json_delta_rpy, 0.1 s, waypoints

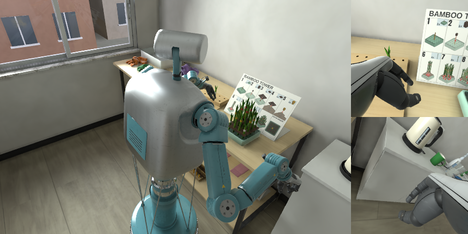R 324 -500 59, 0 0 -100, 82 -57 0, 13, tips 15 27 124, 15 67 125, 7 44 74. L 539 187 144, 21 -62 -76, -87 -47 15, 13, tips 16 -27 124, 15 -66 125, 7 -43 74. Base. Camera -452 -688 879, 50 65 -57, 81 -59 2

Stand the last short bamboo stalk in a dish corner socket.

{"right": {"position": {"x": -0.6, "y": 0.1, "z": -0.6}, "grip": 0.14, "thumb": {"thumb_x": 0.1, "thumb_y": -0.1, "thumb_z": 0.0}, "index": {"index_x": 0.0, "index_y": 0.1, "index_z": 0.0}, "middle": {"middle_x": -0.1, "middle_y": 0.1, "middle_z": -0.6}}, "left": {"position": {"x": 80.8, "y": 126.8, "z": 0.0}, "rotation": {"roll": -1.0, "pitch": -6.1, "yaw": -8.7}, "thumb": {"thumb_x": 0.0, "thumb_y": 1.6, "thumb_z": 0.0}, "index": {"index_x": -0.1, "index_y": 0.0, "index_z": 0.0}, "middle": {"middle_x": -0.1, "middle_y": -0.3, "middle_z": -0.1}}, "base": {"forward": -0.1, "left": 0.5, "turn_left": 0.0}}
